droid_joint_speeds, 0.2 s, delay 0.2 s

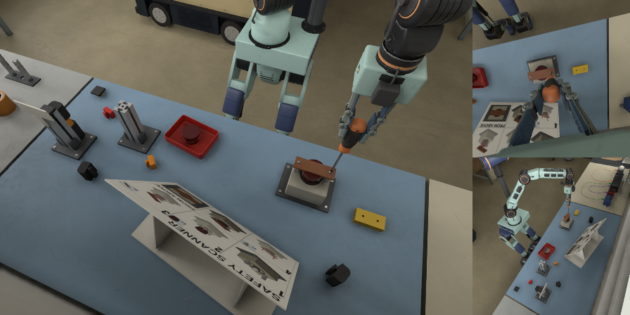R joints -47 31 -19 68 10 83 26, 485 329 1097, 0 -1 -100, -7 100 0, 32. Torso joints 324. Base. Camera 922 234 1573, -49 -20 -84, -37 93 0

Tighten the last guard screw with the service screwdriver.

[-0.06, 0.00, -0.09, 0.01, 0.04, 0.00, 0.58, 1.00, 0.000, 0.000, 0.000, 0.00]
